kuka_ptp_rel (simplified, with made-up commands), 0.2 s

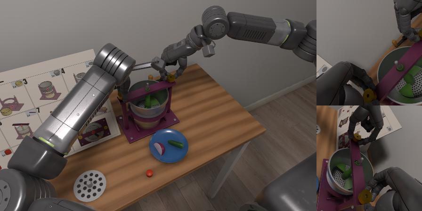R joints 93 30 -82 91 85 -61 6, 537 -23 187, 1 -1 -100, 56 83 0, 11, tips 10 37 122, 22 70 125, 6 57 122, -9 40 62, -21 39 56. L joints 82 45 -68 107 60 -79 44, 534 159 187, 0 1 -100, -97 26 1, 19, tips 17 -29 124, 23 -61 124, 6 -64 125, -10 -40 61, -21 -40 55. Torso joints 267. Base. Camera 73 301 666, 57 -34 -75, -48 -87 2

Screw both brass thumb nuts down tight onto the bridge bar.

R: PTP_REL {A1 0.70, A2 -1.47, A3 -1.27, A4 4.55, A5 -13.88, A6 -6.24, A7 27.15}
R: GRIP(0.0)
R: SET_middle({middle_x -0.1, middle_y -0.9, middle_z -0.2})
R: SET_ring({ring_x 0.0, ring_y -0.1, ring_z -1.5})
R: SET_little({little_x -0.4, little_y 0.2, little_z -1.7})
L: PTP_REL {A1 -0.40, A2 0.94, A3 0.76, A4 -5.83, A5 13.46, A6 6.35, A7 -25.71}
L: GRIP(4.1)
L: SET_index({index_x 0.2, index_y 0.9, index_z 0.2})
L: SET_middle({middle_x 0.0, middle_y 1.1, middle_z -0.3})
L: SET_ring({ring_x 0.0, ring_y 0.1, ring_z -1.4})
L: SET_little({little_x -0.3, little_y -0.1, little_z -1.2})
